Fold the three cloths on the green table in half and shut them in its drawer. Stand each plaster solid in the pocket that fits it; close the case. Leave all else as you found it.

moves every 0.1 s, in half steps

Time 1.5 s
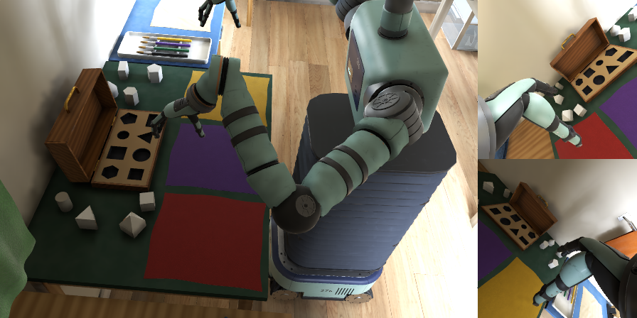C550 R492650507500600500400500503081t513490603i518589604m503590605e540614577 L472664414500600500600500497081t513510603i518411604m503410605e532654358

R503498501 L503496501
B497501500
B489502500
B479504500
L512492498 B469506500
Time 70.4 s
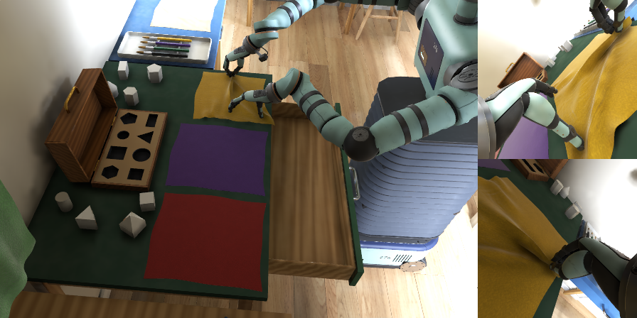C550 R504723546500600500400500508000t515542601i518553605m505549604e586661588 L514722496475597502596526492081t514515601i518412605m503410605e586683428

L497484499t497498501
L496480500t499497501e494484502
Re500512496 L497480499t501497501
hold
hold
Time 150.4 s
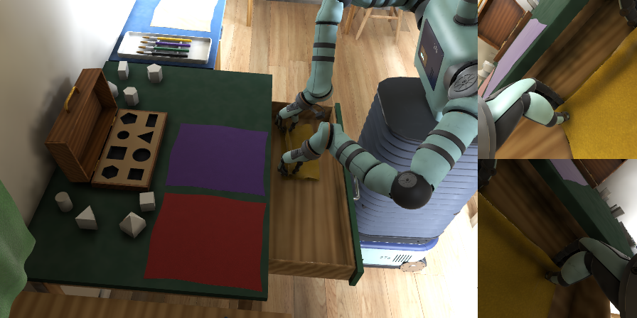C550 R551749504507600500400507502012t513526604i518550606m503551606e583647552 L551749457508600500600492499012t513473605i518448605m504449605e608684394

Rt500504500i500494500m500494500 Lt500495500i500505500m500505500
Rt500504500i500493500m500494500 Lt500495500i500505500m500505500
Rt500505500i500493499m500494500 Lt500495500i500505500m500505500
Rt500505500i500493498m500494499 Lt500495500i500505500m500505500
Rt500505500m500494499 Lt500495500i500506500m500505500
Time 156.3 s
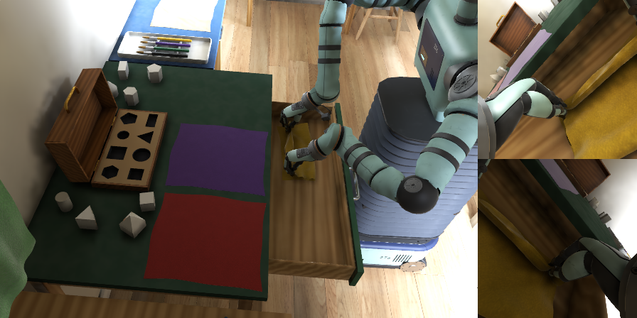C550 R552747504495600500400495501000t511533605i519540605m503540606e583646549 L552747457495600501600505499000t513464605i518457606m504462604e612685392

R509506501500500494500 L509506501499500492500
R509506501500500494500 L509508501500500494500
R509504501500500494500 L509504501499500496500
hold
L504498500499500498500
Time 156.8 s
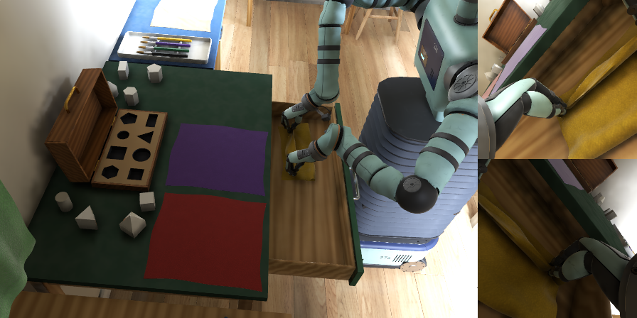C550 R554749504500600500400500502000t511533604i519540605m503540606e583647550 L554749457499600500600501499000t513463605i519457606m504462604e611685392

hold
hold
hold
R497498503 L496498501
R493498503 L490498502
R488500502 L488500502e490496506
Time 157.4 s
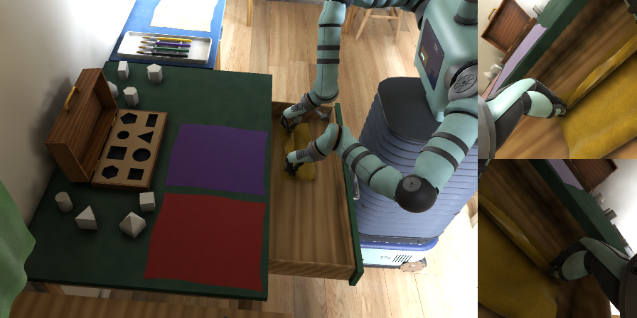C550 R553749504500600500400500502000t511533605i519540605m503540606e583647550 L553749456500600500600500499000t513463605i519457606m504462604e611685392

R488502502 L490500502
R493504503 L492504501
R496508501 L496508501
L498508501
hold
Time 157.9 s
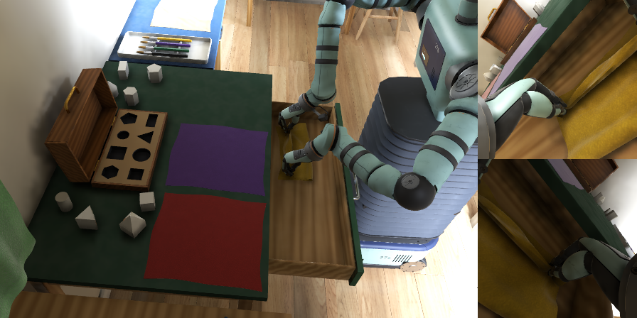C550 R552749504500600500400500502000t511533604i519540605m503540606e583648550 L551749457500600500600500499000t513463605i519457606m504462604e609685393

hold
hold
Rt508540474i495473482m502486491 L500506500t506461473i495529482m501510493
R497504503t505523488i498489493m501498496 L500504500t503478488i498511495m500498498
Rt502495499i499512500m500516500 L498504501t500506499i499492500m500481502
R496504501t502481500i500522501m500520500 Lt499523500i500482500m500477502
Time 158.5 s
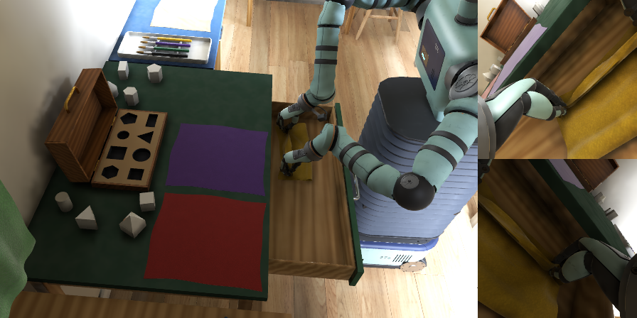C550 R551750504500600500400500502000t511533603i517545605m503548605e583648550 L550749457500600500600500499000t512466604i518455605m503453605e609685393

R496502501t503477501i501524500m500518500 L497504499t500525499i499477499m500479501
R498500501t501481501i500522500m500519500 L496502500t500522499i499475498m500485499
R496500501t500487500i500517499m501516500 L496500501i499485498
R496500501t500491500i500512499m500508500 L496500501t500508500i500492499m500494500
R496500501i500505499 L496498501i501501501m500496500
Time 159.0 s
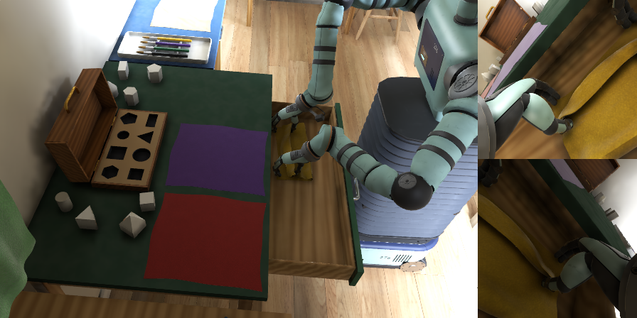C550 R549750504500600500400500502046t513512604i518572604m504569605e583649550 L549750457500600500600500499043t513488603i517430604m503435604e609685394

R496500501t500502500i500500501m500503500 L496498501t500500501i501502502m500497501
R496500501t501515499i500491501m500498500 L496500501t501486499i500509501m500503500
R496500501t502529494i500482499m500493499 L496500501t502473495i499515498m500508499
Rt504541485i499474495m500487498 Lt503462488i499522495m500513497
Rt504534484i499477493m500487497 Lt503472490m500511497
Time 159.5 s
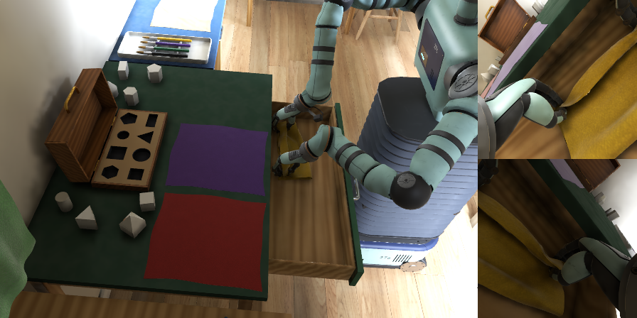C550 R548750504500600500400500502003t515541597i517553603m504560603e583649550 L547750456500600500600500499004t515462598i517448602m503443603e608685394

Rt502516493i500487496m500491498 Lt501490497i500508498m500507499
Rt500502501i500494499m500496500 Lt499504504i500500501m500502502
Rt499495505i500498501m500501502 Lt499507504i500499501
Rt499492506i500500501 Lt499508504i500499501
Rt499492505 Lt499506503m500501501
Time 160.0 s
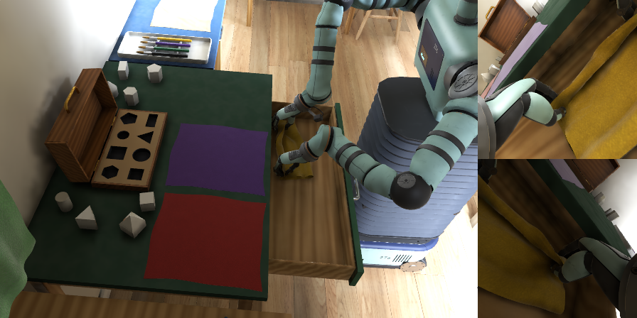C550 R548750504500600500400500502003t514539601i517553604m504557604e583649550 L547750457500600500600500499006t514465601i517448604m503447604e608685394

Rt499494503m500499501 Lt499505502i500498501m500500501
R503494501t499495502i500502501 L503492501t499505502
R503484501m500500501 L503484501
R503474503t500497501 L503476501t500510502i501497501m500497501
R503470503t500498501 L505470502t500514501i501492501m500491500
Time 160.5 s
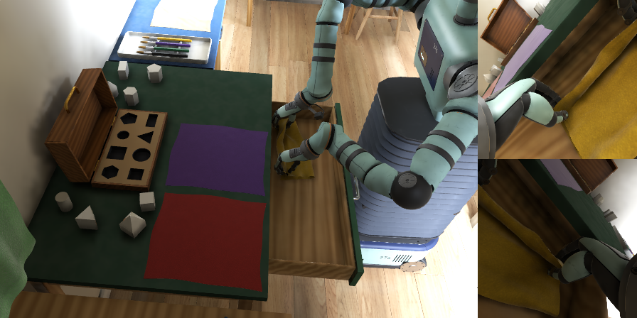C550 R548747504500600500400500502010t513533603i517555605m504556605e583647551 L548747456500600500600500499015t513473604i517445605m503446605e608684394

R507468502t500498501 L507466502t500515501i500490501m500489500
R511464500i500501500 L509462501i500492500m500491500
R517456500 L516456502
R523448500 L523448500
R522440500499500498500 L522440500499500498500
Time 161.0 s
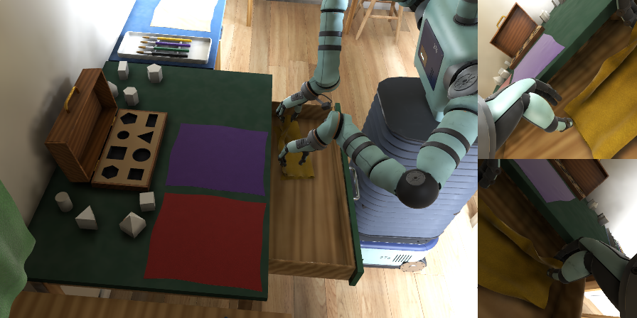C550 R552735504500600500400500501012t513531604i517556605m504556605e584637552 L552735456500600500600500499038t513486605i518436605m503436605e609678391

R510436503500500494500 L511436502500500494500e489456494
R499436503500500489500 L496436501500500489500
R491438504499500487500 L488436502499502487500
R482440509499502487500 L479438502499502487500
R476444516499504487500t500489500i500502500m500502500 L468444500499504487500
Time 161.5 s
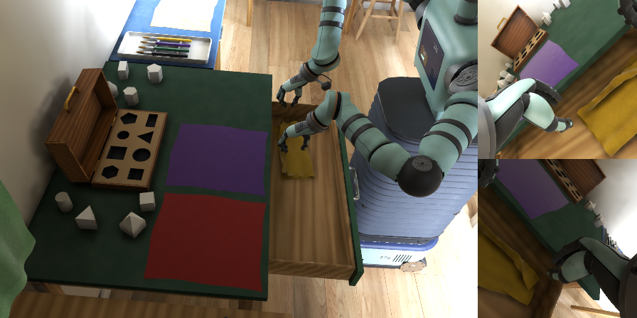C550 R550718505510599500401510503012t513531604i517556605m504556605e587624558 L549718456510599500599490498038t513486605i518436605m503436605e605666390

R468452517499504485500t500484500i500508500m500507500 L457452499499504485500
R460462513499504485500t500484500i500508500m500508500 L449460502499504485500
R453472512499504487500 L446470504499504487500
R450480509500502489500 L448480503499502492500
R457486506499500492500 L456486504500502494500
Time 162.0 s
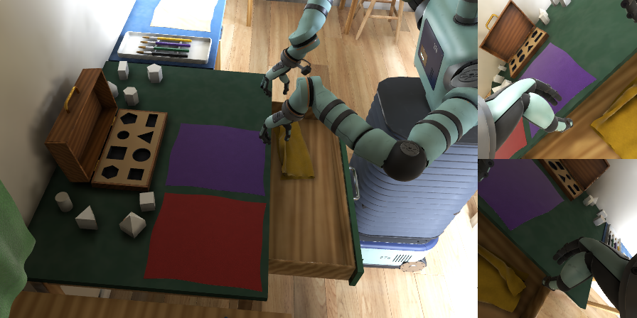C550 R537710508523597499403523506037t513515604i517564605m504564605e587624562 L535711456522597499597478494038t513486605i518436605m503435605e597662397

R472492504500500496500 L470492505500500496500
R485494501 L484494504499500498500
R496498501500502500500
hold
hold
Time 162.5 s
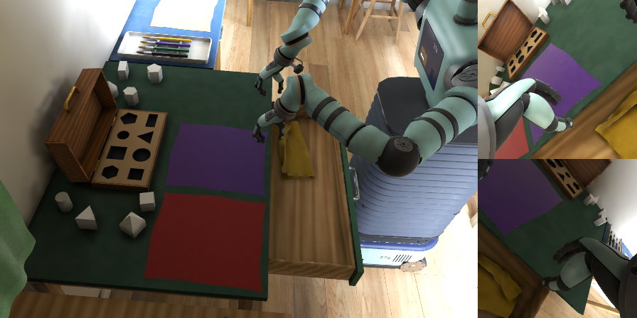C550 R534710508524597499403524506038t513514604i517564605m504565605e586627561 L531710457524597499597476494038t513486605i518436605m503435605e594662400

hold
B500502500
R503496503 B500508500
B500516500
B500524500
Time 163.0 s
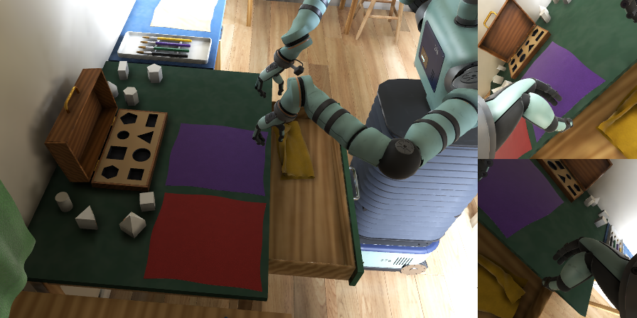C550 R534710504524597498403524506038t513514604i517564605m504565605e586626558 L531710453524597498597476494038t513486605i518436605m503435605e594662397

B500533500
B500540500
B501547500
B501553500
B500558500
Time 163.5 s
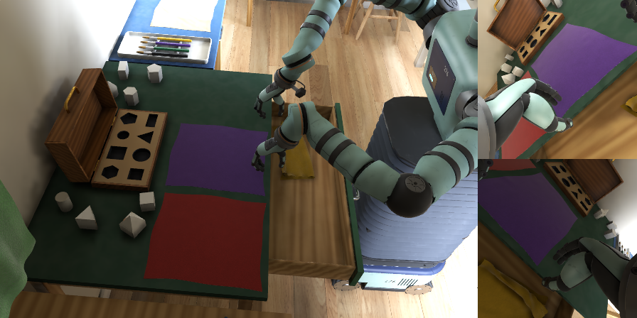C550 R533710478524597499403524506038t513514604i517564605m504565605e584626534 L530710427524597499597476494038t513486605i518436605m503435605e593662373

B500561500
B501565500
B501568500
B500569500
B500568500
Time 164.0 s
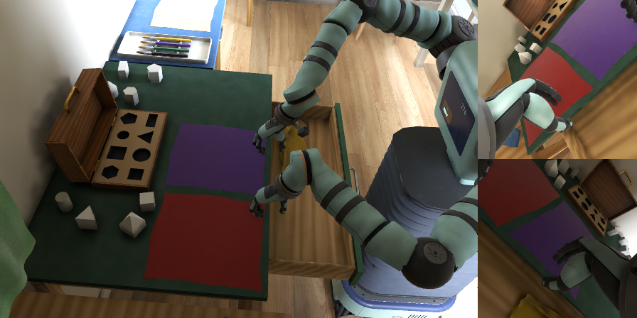C550 R531710441524597499403524506038t513514604i517564605m504565605e583626498 L528710389524597499597476494038t513486605i518436605m503436605e591662337

B500567500
B500565500
B501563500
B501559500
B500553500
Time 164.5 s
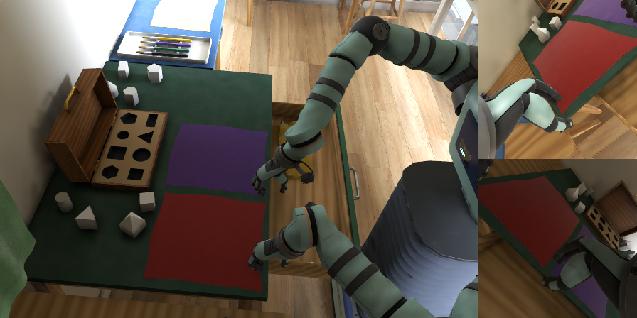C550 R529710406524597499403524507038t513514604i517564605m504565605e581626462 L526710354524597499597476494038t513486605i518436605m503436605e589662301

B500547500
B500541500
B500534500
B500526500
B501517500
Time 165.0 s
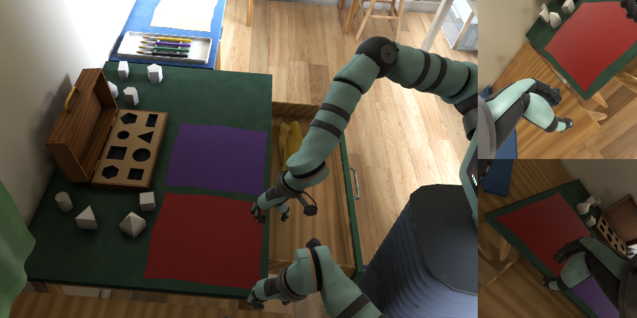C550 R528710386524597499403524507038t513514604i517564605m504565605e580626441 L525710335524597499597476494038t513486605i518436605m503435605e588662280

B501509500
hold
hold
hold
hold
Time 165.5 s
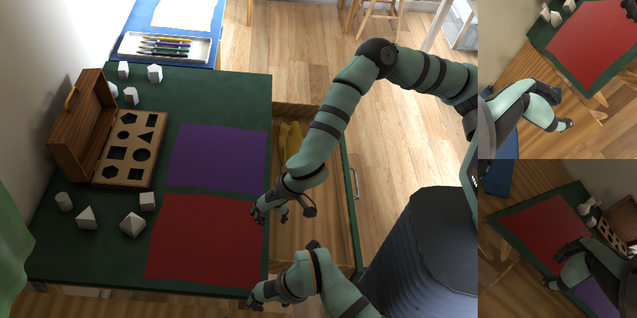C550 R528710386524597499403524506038t513514604i517564605m504565605e580626439 L525710334524597499597476494038t513486605i518436605m503436605e588662278

hold
R502498499
hold
hold
hold
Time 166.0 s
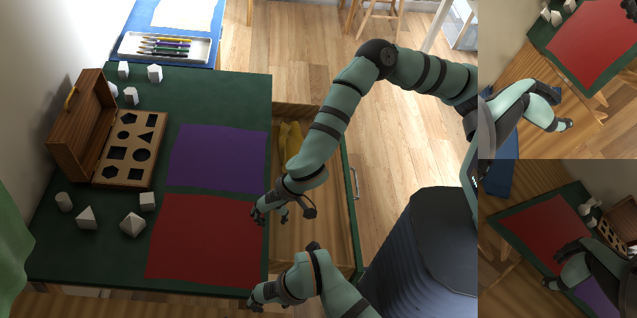C550 R528710385524597499403524506038t513514604i517564605m504565605e580627439 L525710334524597499597476494038t513486605i518436605m503435605e588662278

hold
R496496512501500502500t500503500i500499500m500499500 L495496510501500502500t500497500i500501500m500501500
R488498524500500504500t501510499i500495500m500497500 L487496522500500504500t501490499i500505500m500503500
R480498538500500504500t500504500i500499500m500499500 L476498537500500504500t500496500i500502500m500501500
R470498550500502506500t500499500m500499500 L465498550500502506500t500501500m500501500
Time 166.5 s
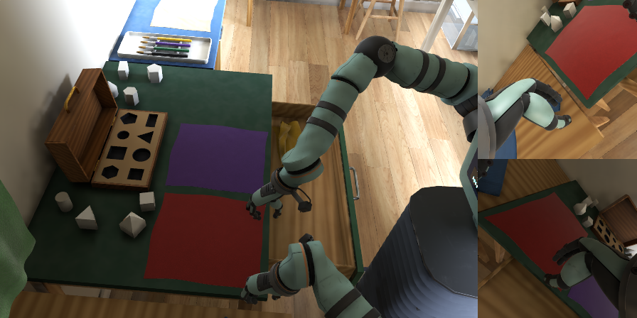C550 R524710391522598499403522507030t513520604i517562605m504563605e580627442 L521710340522598499597478494030t513480604i518439605m503437605e585663282

R459498561500502511500 L456498558500502511500
R452500564501502513500 L448498561501502513500
R446502561501502515500 L442500561501502515500
R442502556501502515500 L438502556502502516500
R440504544501502515500 L437506541502502516500
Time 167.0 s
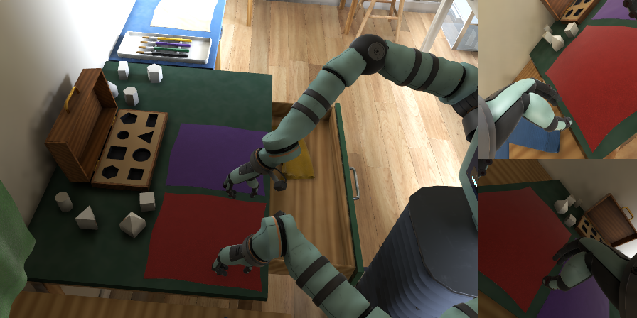C550 R508711407510600499401510509034t513516604i517563605m504563605e579631449 L504711355510599499599490491034t513484604i518438605m503437605e577666299

R439506530502502516500 L436508529500502517500
R446514514501500513500 L444514515501500515500
R455522505501500508500 L453520505502500510500
R464528501501500508500 L461528500501500508500
R470532499500500506500 L467532498500500506500
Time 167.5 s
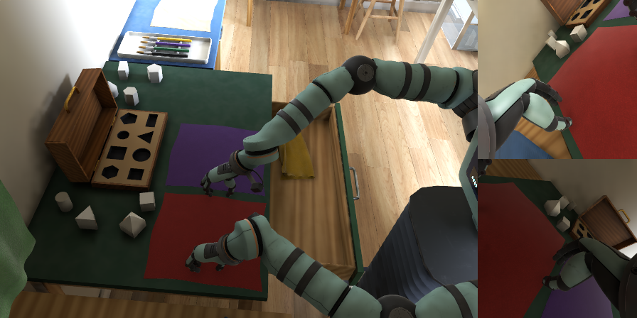C550 R494718411501600500400501509034t513516604i517563605m504563605e576642445 L489718358501600500600499491034t513484604i518438605m503437605e574670312

R477526500500500504500 L478526500500500506500
R487518501500500504500 L487516501
R497506499 L496506500
R502500499
hold
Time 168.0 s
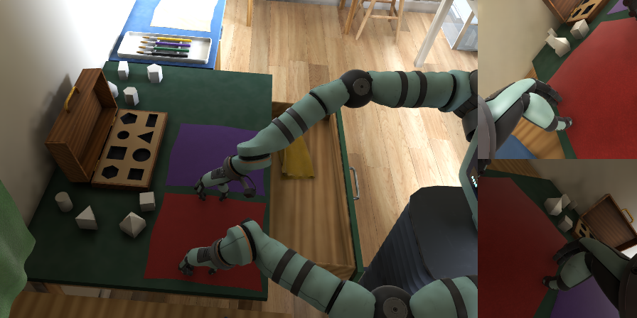C550 R490722410499600500400499509034t513516604i517563605m504563605e575650442 L486722358499600500600501491034t513484604i518438605m503437605e573671317

hold
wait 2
R506494500
R508494499
hold
hold
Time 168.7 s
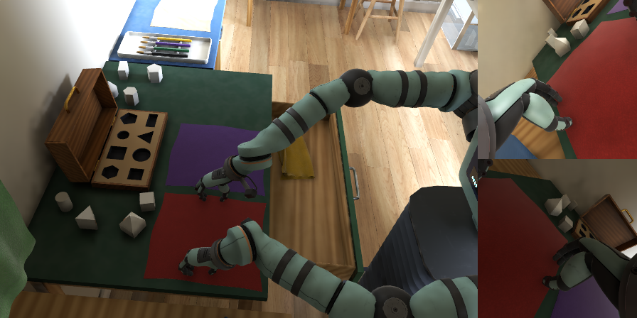C550 R491722410499600500400499509034t513516604i517563605m504563605e575649442 L486722358499600500600501491034t513484604i518438605m503437605e573671317

hold
R505502502 L506500498
R505508502 L506506498
R503510501 L504510500
R503508501 L504510500
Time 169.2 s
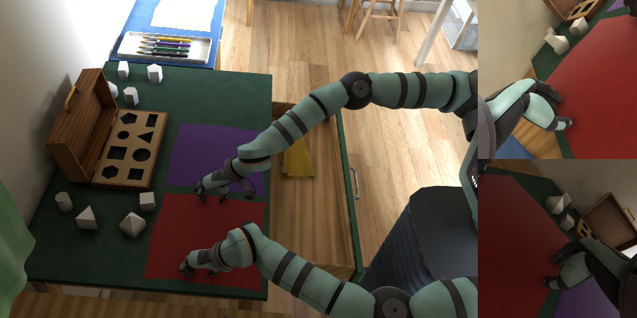C550 R491724410499600500400499509034t513516604i517563605m504563605e575651441 L486724358499600500600501491034t513484604i518438605m503437605e573672317

R505508502 L504508500
R505508502 L504506500
L504502500
hold
hold
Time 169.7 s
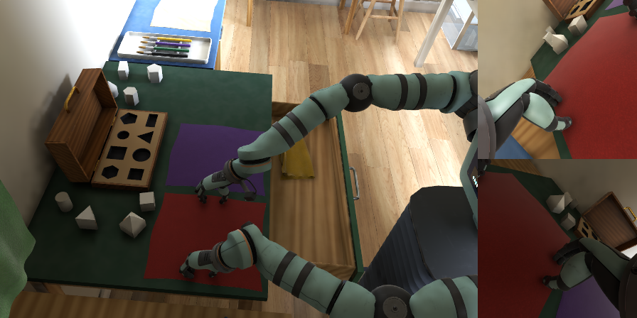C550 R491725410499600500400499509034t513517604i517563605m504563605e575652441 L486725358499600500600501491033t512483604i518438605m503437605e574673318

Rt500501500i500498500m500497500 Lt500498500i500502500m500503500
Rt500504500i500496500m500495500 Lt500496500i500504500m500505500
Li500504500
Ri500496500m500499500 Lt500495500i500504500m500505500
Rt500504500i500496500m500501500 Li500504500m500505500
R503504501t500504500i500496500 Lt501495500i500504500m500505500
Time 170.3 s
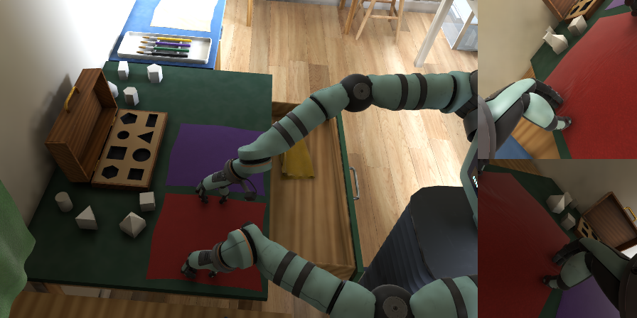C550 R491725410499600500400499509030t513518604i517558605m504562605e575652441 L486725358499600500600501491027t512482605i518443605m503442605e574673318

Rt500504500i500496500 Lt501494500i500504500m500506500
Rt500505500i500496500 Lt501496500i500504500m500506500
Ri500496500 Lt501499499i500504500m500506499
Rt500506500i500496500 Li500504500m500506499
Rt500501500i500496500 Li500504500m500506499
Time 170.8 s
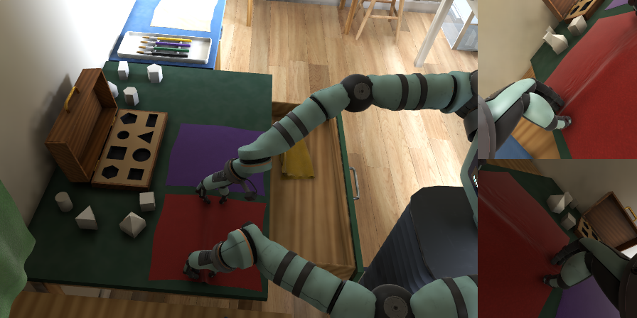C550 R491725410499600500400499509026t513519605i517552605m504563605e575653441 L486725358499600500600501491021t512482604i518449605m503450605e574673318

Ri500496500 Li500505500m500505500
Ri500496500 Lt500499500i500505500m500504500
Ri500496500 Li500506500m500504501
Ri500496500 L504504499i500501499m500505500
Ri500495500 Lm500505500
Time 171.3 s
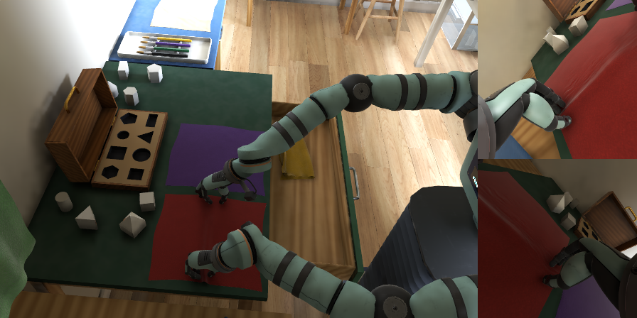C550 R491725410499600500400500509024t513518605i517546605m504563605e575652441 L486725358499600500600501491015t513481604i518451606m503456606e574673318

Ri500495500 Li500500499m500506499
Ri500495499 Lt501483496i499514495m501505497
Ri500494498 Lt503468488i498523490m501509494
Rt500511498i500493498m500497500 Lt506458478i498529484m501513491
Rt502528491i499486493m500491498 Lt505466480m501511493
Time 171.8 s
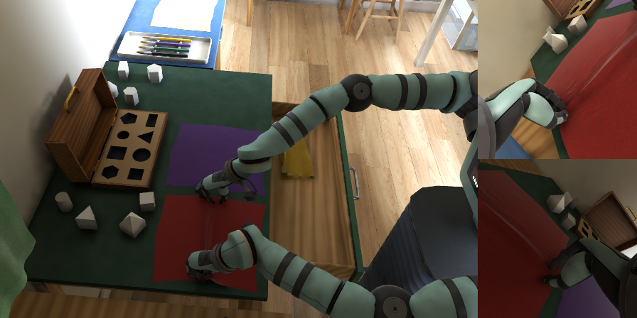C550 R491725410499600500400499509020t513518605i517539604m504563605e575652441 L486725358499600500600501491000t513471602i517460603m504463603e574673318

Rt505541481i498478486m500486495 Lt505466480i498523486m501511494
Rt505540478i497478485m500485495 Lt505465479i497524485m501511493
Rt507532481i497478485m500488496 Lt505464479i497525485m501512493
Rt507521487m500493498 Lt505463478i497526484m501513493
Rt507518489m501493498 Lt505462477i496526483
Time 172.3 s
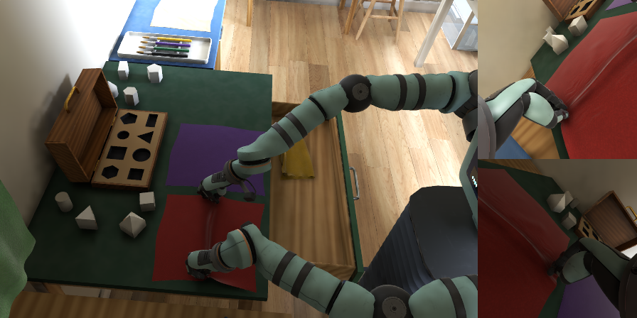C550 R491726410499600500400499509000t510545596i516527599m503550602e575653441 L486725358499600500600501491000t514472603i517462604m504465604e574673318

Rt503487508i502511505m500501503 Lt505461476i496526482m501512492
Rt503489508i502511506 Lt506459475
Rt504491507m500500503
Rt504497504m500499502
R504498500t504499503m500498502 L502498499500500500500
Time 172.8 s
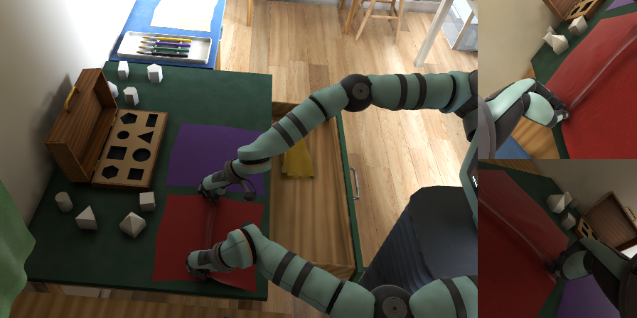C550 R491725411499600500400499509000t509540603i517536603m504549604e575652441 L486725358499600500600501491000t514472604i518462604m504466604e574673318

Rt504500502m500497501 Li495526481
Rt504501501m500496500 L504498499
Rm500495500
R504502500m500494500 Lt505459475
hold
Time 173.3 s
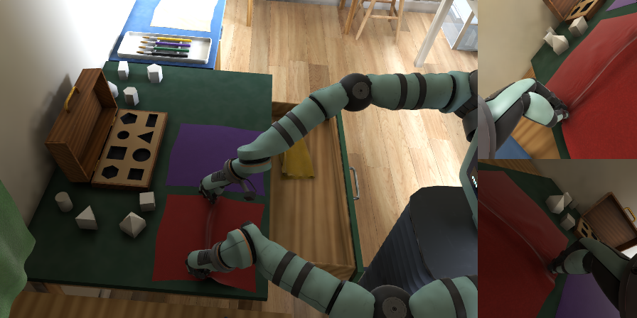C550 R490725410499600500400499509000t509540604i518538604m503547606e575652441 L486724358499600501600501491000t514472604i518462604m504466603e574673318

Rm500493499
Rt505513496i499493497m501494497
Rt508529485i497483490m501488493
Rt511541471i495475482m502483489
Rt510539471
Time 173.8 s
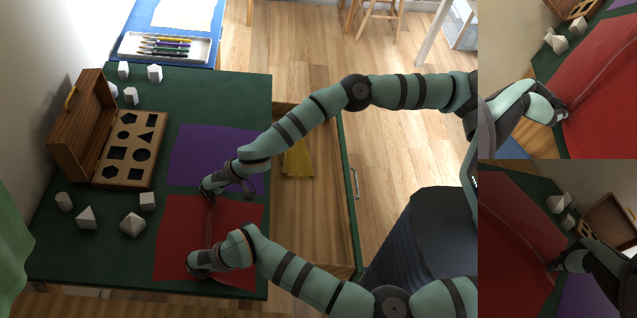C550 R490725410499600500400499509000t509547602i517533602m502547606e575652441 L486725358499600501600501491000t514471604i518462604m504466603e574673318

hold
Rt511534474i496480486
Rt510530476
Rt510527478
Ri496479484m503484491
hold
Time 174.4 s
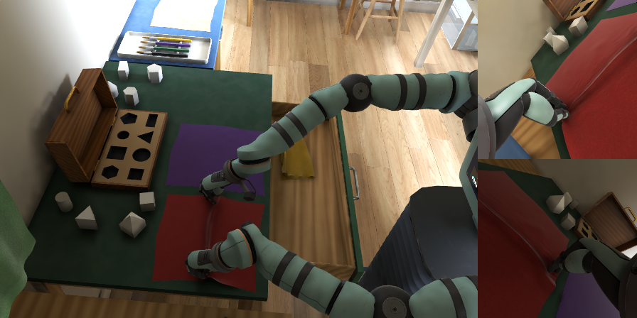C550 R490725410499600500400499509000t509554598i517533602m501546605e575652441 L486724358499600501600501491000t514471604i518462604m504466603e574673318

Rt510526479
Rt509525480i496481486
hold
hold
Ri496480485
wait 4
R506494498 L504494499
R506488498 L504486500
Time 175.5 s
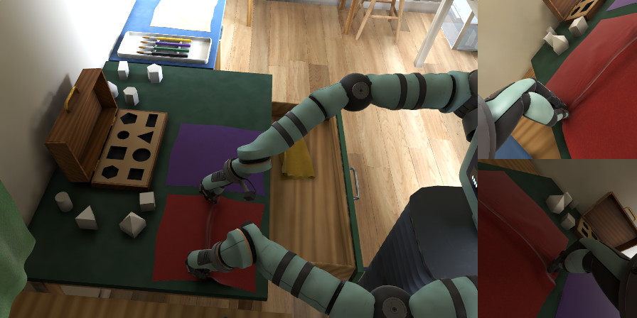C550 R490724410499600500400499509000t511554598i517532601m503546605e575652441 L486724358499600501600501491000t514471604i518461604m504467603e574673317

R504482500 L503482501
R504480500 L504480500
R506480500 L504480500
R506480500 L504480500
R504482500t502483506i501509504m501498500 L504482500
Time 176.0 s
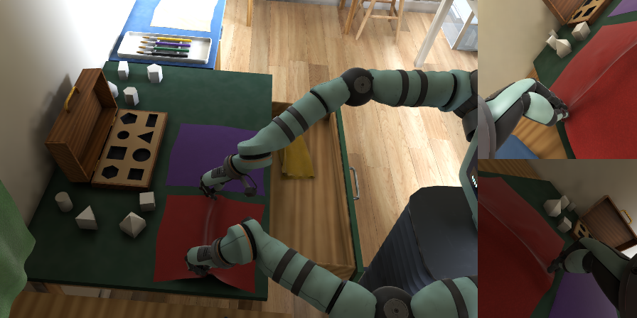C550 R491720410499600500400499509000t511554598i517532601m503546605e575648442 L486720358499600500600501491000t514471604i518461604m504468602e573671316

R504484500t502482505i501510504m500498500 L504484500m501508494
Rt501482504i501509503m500498500 L504488500
Rt502500498i500495498m501493497
Rt501496502i501500500m501495498
Rt500491505i502506502m501498499
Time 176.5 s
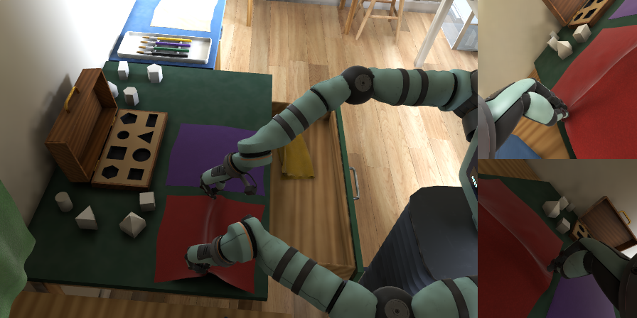C550 R491719410499600500400499509000t511549598i518535603m503544606e576647442 L486718358499600501600501491000t514471604i518461604m504468602e573670316

Rt499490506m500499500
R504498500t499484507i503511502m500503500
R506500500t498474507i503520503m500512501
R508502499t498468506i502523501m500513500
R506502500t498470504i502523500m500515500
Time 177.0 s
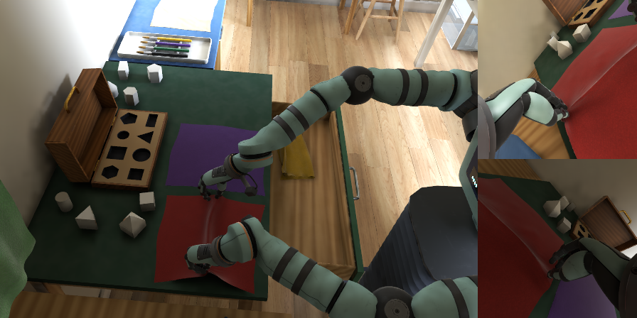C550 R491720410499600500400499509017t510525606i521554604m503555606e576647442 L486718358499600501600501491000t514471604i518461604m504468602e573670316

Rt500484500i500514499m501510499
Rt501493499i499507500
Rt502498499i498502501
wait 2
Ri499499501
Rt501500500
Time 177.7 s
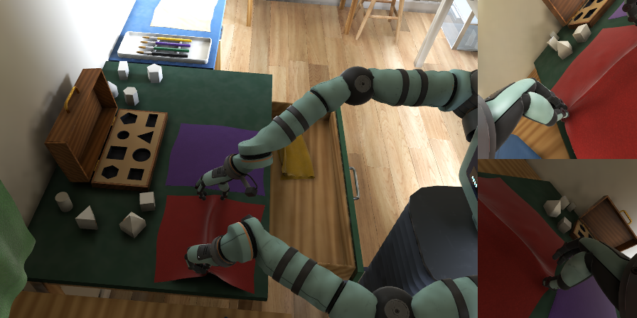C550 R491720410499600500400499509036t511515605i519564605m503563606e576648442 L486718358499600501600501491000t514471604i518461604m504468602e573670316

hold
Rt501501499i499499500
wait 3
R506504500
R506512500
R504514500
